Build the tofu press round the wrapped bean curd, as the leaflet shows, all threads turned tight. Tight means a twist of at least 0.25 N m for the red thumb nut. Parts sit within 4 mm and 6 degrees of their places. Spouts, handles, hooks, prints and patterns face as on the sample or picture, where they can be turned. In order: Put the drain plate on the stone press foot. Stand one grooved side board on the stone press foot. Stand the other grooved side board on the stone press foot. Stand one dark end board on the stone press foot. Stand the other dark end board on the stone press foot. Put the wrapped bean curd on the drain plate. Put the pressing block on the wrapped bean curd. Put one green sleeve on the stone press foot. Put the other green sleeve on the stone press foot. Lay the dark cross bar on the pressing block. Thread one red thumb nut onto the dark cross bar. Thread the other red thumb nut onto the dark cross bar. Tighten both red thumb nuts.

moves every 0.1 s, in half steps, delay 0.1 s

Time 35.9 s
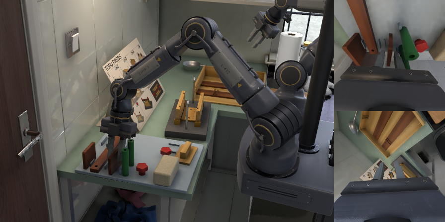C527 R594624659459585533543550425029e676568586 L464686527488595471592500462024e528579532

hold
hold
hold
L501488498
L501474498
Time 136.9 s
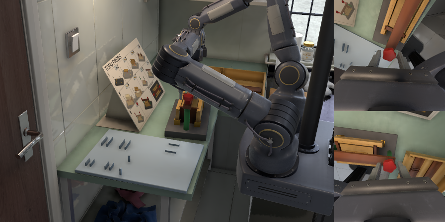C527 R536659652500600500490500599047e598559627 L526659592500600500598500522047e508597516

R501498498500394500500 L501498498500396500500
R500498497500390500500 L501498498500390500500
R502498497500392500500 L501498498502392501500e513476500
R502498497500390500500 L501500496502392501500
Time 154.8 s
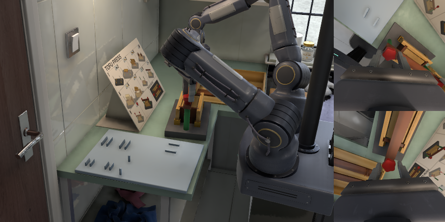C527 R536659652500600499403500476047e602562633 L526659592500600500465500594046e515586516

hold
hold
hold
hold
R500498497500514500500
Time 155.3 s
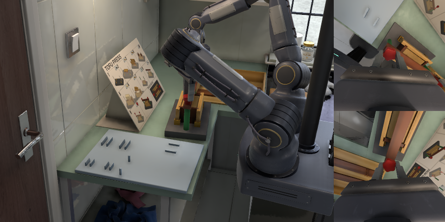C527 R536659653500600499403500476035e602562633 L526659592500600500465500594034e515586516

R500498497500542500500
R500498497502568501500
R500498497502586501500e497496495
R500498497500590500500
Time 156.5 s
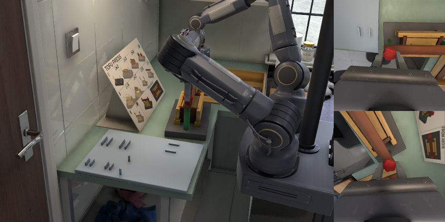C527 R536659653500600500418500558035e601561631 L526659592500600500531500595034e512590516

L501498498500528500500
hold
hold
R500498497500500500512 L500498500502500501512
hold
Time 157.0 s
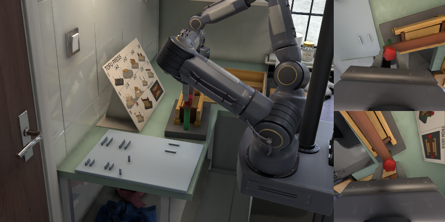C527 R536659653500600500419500558035e601561631 L526659592500600500548500588034e511591516

hold
hold
L501500496
hold
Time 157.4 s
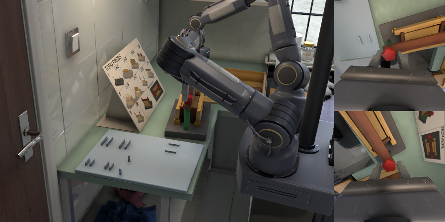C527 R536659653500600500419500558047e601561630 L526659592500600500548500588046e511591516

R502498497500494500500 L502498497500494500500
R501498498500472500500 L501498498500472500500e500500503
R501498498502446501500 L501498498500446500500
R501498498502424501500 L501500498500424500500
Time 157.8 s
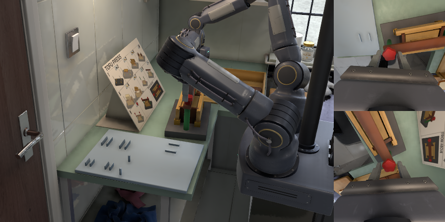C527 R536659653500600500411500547047e601561631 L526659592500600500536500593046e511591516

R502498497500410500500 L502498497500410500500
R504498498500404500500 L501498496500404500500e513480503
R501498498500404500500 L501498498500404500500
R501498498500414500500 L501498498500414500500
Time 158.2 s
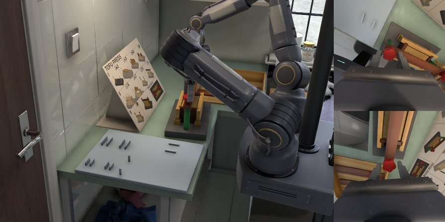C527 R536659652499600500401499485047e602562633 L526659592500600500473500596046e514587516

R501498498500428500500 L501498498500428500500
R502498497500458500500 L502498497500458500500
hold
L501500496500498500500
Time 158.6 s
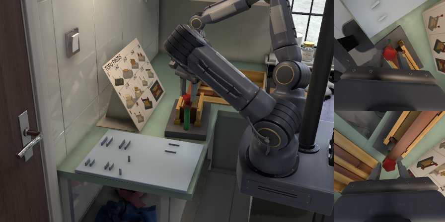C527 R536659653500600499416499445047e603563635 L526658592500600500436500576046e517583516

R500498497500500500483 L500500497500500500483
L501500498
hold
hold
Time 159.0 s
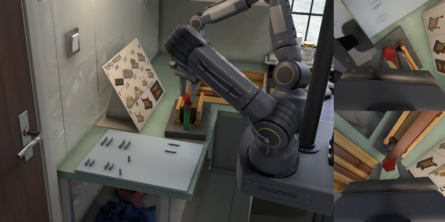C527 R536659653500600499416499445038e603563635 L526659592500600500435500576046e517583516

R500498497502500501500
hold
R500498497500504500500
R500498497500528500500
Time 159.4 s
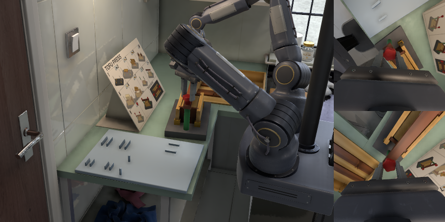C527 R536659653500600499416500445034e603563635 L526659592500600499436500576034e517583516

R500498497500554500500
R500498497500578500500e497498495
R500498497500592500500
R500498497500598500500
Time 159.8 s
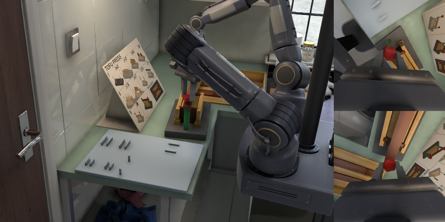C527 R536659653500600499401500484034e602562634 L526659592500600499436500576034e517583516

R500498497500596500500 L500498497500504500500
R500498497500588500500 L500498497500528500500e490512500
R500498497500574500500 L500498497500554500500
R500498497500548500500 L500498497500578500500
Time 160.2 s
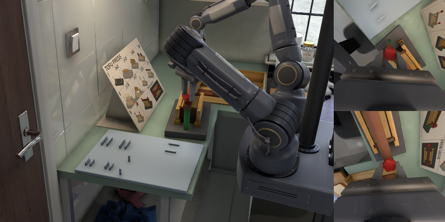C527 R536659652500600500413500549035e601561631 L526659592500600499451500587034e516585516

L501498498500590500500
L501498498500598500500e483528499
L501498498500596500500
L501498498500588500500
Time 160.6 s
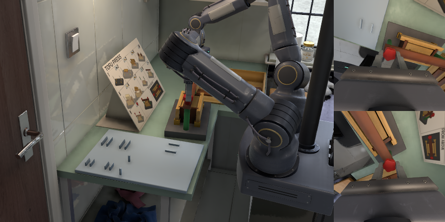C527 R536659652500600500417500556035e600561630 L526659592499600500516501599034e512589516

L501498498500570500500
L501498498501544498500
hold
hold
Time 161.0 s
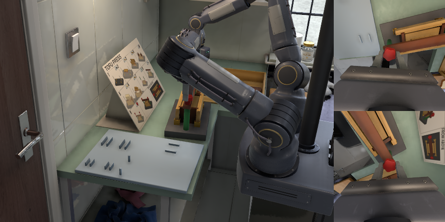C527 R536659652500600500418500557035e600561630 L526659592500600500546500589034e511591516

hold
R501498498500504500517 L501498498500506500517
hold
hold
hold
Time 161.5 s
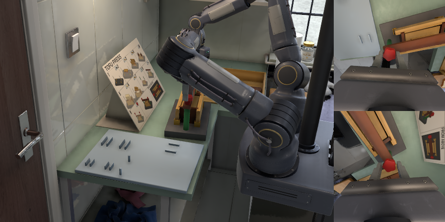C527 R536659653500600500418500557050e600561630 L526659592500600500547500588041e511591516

L502500497
hold
hold
hold
R500488497 L501488498e498502499
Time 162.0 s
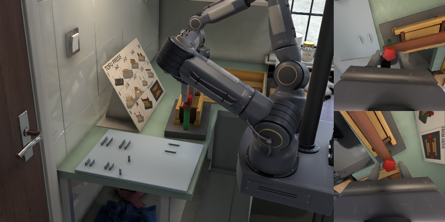C527 R536659653500600500419500558052e600561630 L526659592500600500548500588051e511591516

R500474497 L502474497e501496498
R504450495 L502452494e508484493
R510432490 L506432489e514472488
R529420477 L519418469e515462471
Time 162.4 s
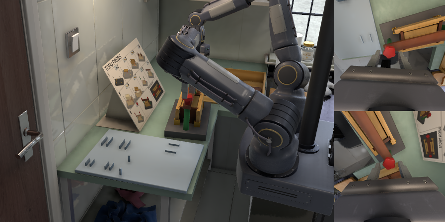C527 R536654652500600500419500558052e602560629 L526654592500600500548500588051e512590515

R547420463 L531420448e516456454
R556434455 L535436436e515460446
R552450457 L533452439
R538468469 L524468457
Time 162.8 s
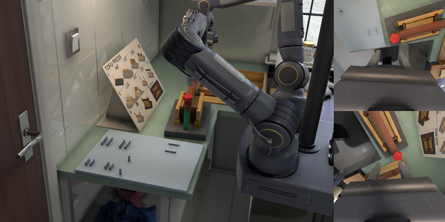C527 R546637645500600500419500558052e618553620 L532637582500600500548500588051e516580504

R523480480 L515480474
R513492490 L508490486
hold
hold
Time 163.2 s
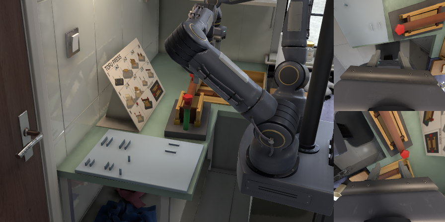C527 R550634642500600500419500558052e621553618 L535634577500600500548500588051e517578501

hold
R501498498
hold
hold
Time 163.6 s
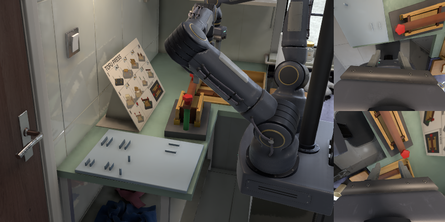C527 R550634642500600500419500558052e621552618 L535633577500600500548500588051e517578501

hold
hold
hold
hold
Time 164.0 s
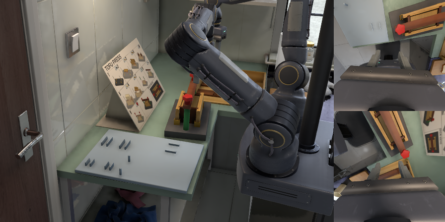C527 R550634642500600500419500558052e621552618 L535634577500600500548500588051e517578501

done
